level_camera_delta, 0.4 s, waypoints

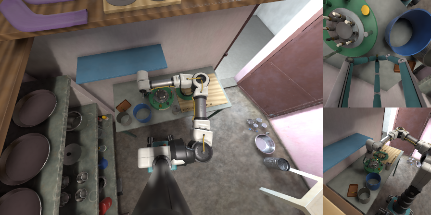R -155 892 466, -8 99 6, -94 -6 -33, 4, tips 0 -9 199, 7 4 199, -7 4 199. Base. Camera 1077, 0 93 36, 100 0 0

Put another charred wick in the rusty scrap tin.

R345555478511510515496t500509497i488493495m512493495 B500500500
